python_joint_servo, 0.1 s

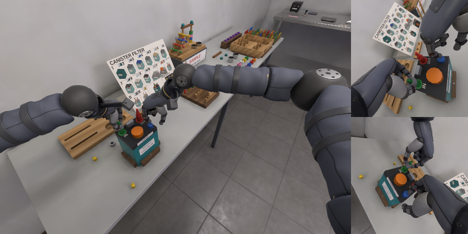R joints 92 25 -97 92 99 -47 -11, 533 30 192, -1 0 -100, 28 96 0, 17, tips 15 24 124, 15 70 125, 7 43 74, -10 40 66, -22 39 60. L joints 74 49 -73 120 50 -83 64, 523 162 200, -1 1 -100, -100 8 1, 9, tips 16 -30 124, 16 -64 125, 6 -43 68, -10 -40 60, -21 -40 55. Torso joints 770. Base. Head -6 46. Camera 130 -8 623, 69 -7 -72, -10 -99 0
right.servo_j([1.609, 0.444, -1.693, 1.601, 1.720, -0.825, -0.184])
right.gripper.move(0.017)
right.move_thumb(0.015, 0.024, 0.124)
right.move_index(0.015, 0.070, 0.125)
right.move_middle(0.007, 0.043, 0.074)
right.move_ring(-0.010, 0.040, 0.066)
right.move_little(-0.022, 0.039, 0.060)
left.servo_j([1.284, 0.857, -1.276, 2.096, 0.872, -1.452, 1.111])
left.gripper.move(0.009)
left.move_thumb(0.016, -0.030, 0.124)
left.move_index(0.016, -0.064, 0.125)
left.move_middle(0.006, -0.043, 0.068)
left.move_ring(-0.010, -0.040, 0.060)
left.move_little(-0.021, -0.040, 0.055)
torso.move(0.770)
base.move(0.000, 0.000, 0.000)
head.move(-0.100, 0.799)

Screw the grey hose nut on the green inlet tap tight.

right.servo_j([1.609, 0.445, -1.693, 1.602, 1.720, -0.825, -0.185])
right.gripper.move(0.018)
right.move_thumb(0.015, 0.025, 0.124)
right.move_middle(0.006, 0.043, 0.074)
left.servo_j([1.282, 0.952, -1.265, 2.036, 1.112, -1.157, 0.583])
left.gripper.move(0.000)
left.move_thumb(0.016, -0.043, 0.120)
left.move_index(0.017, -0.051, 0.121)
left.move_middle(0.006, -0.043, 0.065)
left.move_ring(-0.010, -0.041, 0.057)
left.move_little(-0.021, -0.040, 0.054)
head.move(-0.103, 0.798)
